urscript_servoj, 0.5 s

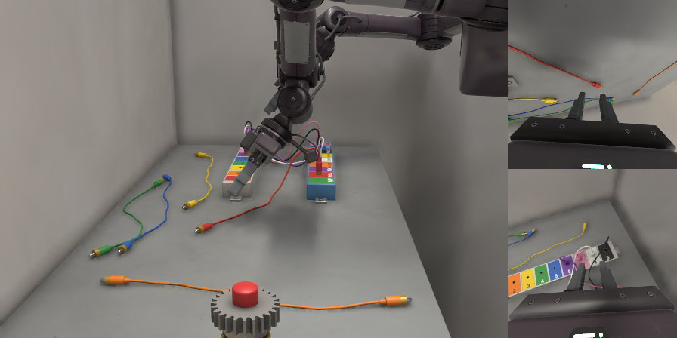R joints 63 46 -64 93 -59 -38 111, 647 -199 151, 61 5 -79, 9 -100 1, 27. L joints 99 22 -130 99 -80 -29 16, 519 253 72, 40 52 -75, -48 82 31, 27. Torso joints 791. Base. Camera -12 1230 437, 43 -86 -28, -90 -44 -1
servoj([1.1024, 0.8091, -1.1237, 1.6296, -1.0365, -0.6604, 1.9315]) # right
rq_move(193) # right
servoj([1.7230, 0.3776, -2.2767, 1.7313, -1.3884, -0.5125, 0.2816]) # left
rq_move(193) # left
set_torso([0.791])
set_base([0.000, 0.000, 0.0000])

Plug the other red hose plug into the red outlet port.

servoj([1.1003, 0.8101, -1.1248, 1.6304, -1.0320, -0.6610, 1.9299]) # right
servoj([1.6010, 0.3388, -2.2607, 1.5157, -1.4274, -0.5113, 0.8065]) # left
set_torso([0.793])
set_base([0.000, 0.000, -0.0004])
